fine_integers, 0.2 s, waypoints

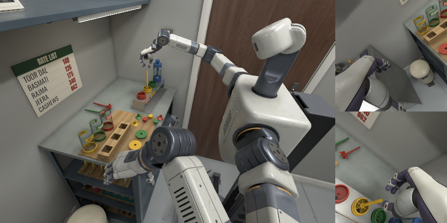R 635 -476 1146, 2 -8 -100, 100 -9 3, 23, tips 15 28 125, 24 65 125, 7 66 126, -10 40 66, -21 39 60. L 400 311 1142, 0 0 -100, -100 0 0, 96, tips 15 12 123, 21 -106 124, 4 -106 125, -13 -107 122, -28 -104 102. Base. Camera 270 548 1589, 15 -78 -61, -97 -24 7
63472,-47600,114576,22611,20701,-622,2254,1515,2806,12458,2398,6525,12509,661,6596,12575,-961,3993,6581,-2146,3936,5978,39970,31079,114194,22222,-22197,10,9600,1504,1197,12309,2111,-10565,12424,395,-10618,12530,-1256,-10691,12154,-2816,-10436,10223,0,0,0

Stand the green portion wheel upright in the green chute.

63491,-47642,114519,22611,20709,-625,2276,1510,2803,12466,2402,6532,12507,664,6589,12577,-964,3982,6576,-2130,3939,5988,39981,31018,114207,22225,-22202,10,9600,1502,1195,12310,2112,-10563,12425,395,-10616,12531,-1257,-10692,12153,-2817,-10435,10223,3,-954,385
